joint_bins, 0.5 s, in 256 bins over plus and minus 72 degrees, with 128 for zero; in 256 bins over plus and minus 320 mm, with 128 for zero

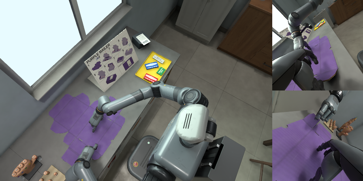R joints 43 21 -58 83 64 -52 -39, 534 88 15, 12 3 -99, 0 100 3, 71, tips 16 -14 121, 29 103 124, 6 44 75, -13 40 67. L joints -8 51 -7 117 84 -67 -56, 426 261 53, 3 -11 -99, -31 94 -11, 31, tips 18 -14 108, 27 -80 111, 6 -44 75, -13 -40 67. Torso joints 684. Camera 189 248 1232, 19 -40 -90, -83 -55 6

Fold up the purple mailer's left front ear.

128 128 128 128 128 128 128 146 129 129 128 128 128 128 128 128 128 128 128 128 128 128 128 129 128 128 129 72 128 128 128 128 128 128 128 128 128 128 128 128 128
